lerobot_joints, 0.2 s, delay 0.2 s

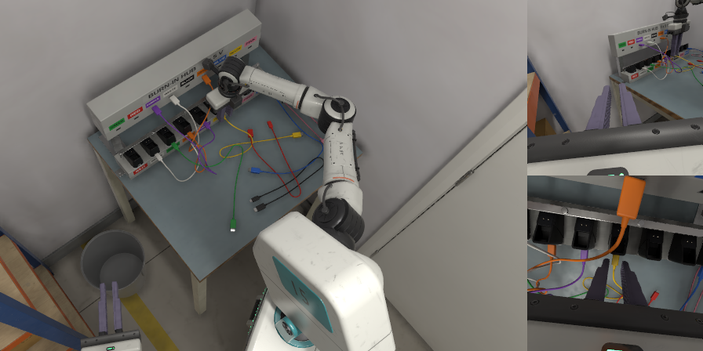R joints 45 74 -47 75 -103 82 26, 444 -579 857, 6 -4 -100, -48 -87 0, 23. L joints 43 57 -71 114 152 -4 85, 496 43 966, 51 -84 -17, -86 -51 -3, 16. Torso joints 376. Base. Camera 185 185 2254, 5 -40 -91, -93 -35 10
{"right_j1.pos": 44.8, "right_j2.pos": 74.0, "right_j3.pos": -47.3, "right_j4.pos": 75.3, "right_j5.pos": -102.7, "right_j6.pos": 82.2, "right_j7.pos": 26.4, "right_grip.pos": 18, "left_j1.pos": 43.4, "left_j2.pos": 57.1, "left_j3.pos": -71.3, "left_j4.pos": 113.5, "left_j5.pos": 151.7, "left_j6.pos": -3.7, "left_j7.pos": 84.9, "left_grip.pos": 13, "t1.pos": 376.5, "forward.pos": 0.0, "left.pos": 0.0, "turn_left.pos": 0.0}

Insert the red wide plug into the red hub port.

{"right_j1.pos": 38.9, "right_j2.pos": 85.2, "right_j3.pos": -47.1, "right_j4.pos": 88.4, "right_j5.pos": -99.3, "right_j6.pos": 76.1, "right_j7.pos": 43.5, "right_grip.pos": 18, "left_j1.pos": 43.3, "left_j2.pos": 57.1, "left_j3.pos": -71.3, "left_j4.pos": 113.6, "left_j5.pos": 151.7, "left_j6.pos": -3.7, "left_j7.pos": 84.8, "left_grip.pos": 13, "t1.pos": 376.5, "forward.pos": 0.1, "left.pos": -0.1, "turn_left.pos": 0.0}
